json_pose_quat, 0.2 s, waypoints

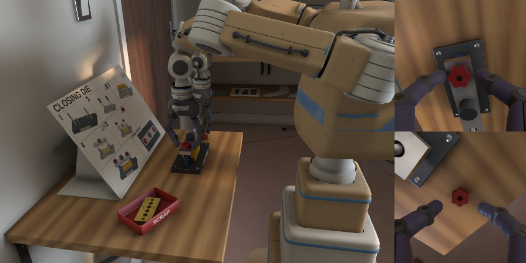R 418 -152 832, 0 0 -100, 66 -75 0, 44, tips 0 -30 146, 0 30 146. L 432 52 867, 0 0 -100, 99 -16 0, 35, tips 0 26 146, 0 -25 146. Base. Camera 211 862 1301, 20 -88 -43, -98 -20 -4
{"right": {"position": [0.418, -0.152, 0.832], "rotation": [0.002, -0.936, -0.352, 0.000], "gripper": 0.044, "thumb": [0.000, -0.030, 0.146], "index": [0.000, 0.030, 0.146]}, "left": {"position": [0.432, 0.052, 0.867], "rotation": [0.001, -0.761, -0.649, 0.000], "gripper": 0.035, "thumb": [0.000, 0.026, 0.146], "index": [0.000, -0.025, 0.146]}, "base": [0.000, 0.000, 0.000]}

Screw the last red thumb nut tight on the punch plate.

{"right": {"rotation": [0.001, -0.936, -0.352, -0.001], "gripper": 0.043, "index": [0.000, 0.030, 0.147]}, "left": {"position": [0.431, 0.052, 0.867], "rotation": [0.002, -0.574, -0.819, 0.000], "thumb": [0.000, 0.027, 0.146], "index": [0.000, -0.026, 0.146]}}
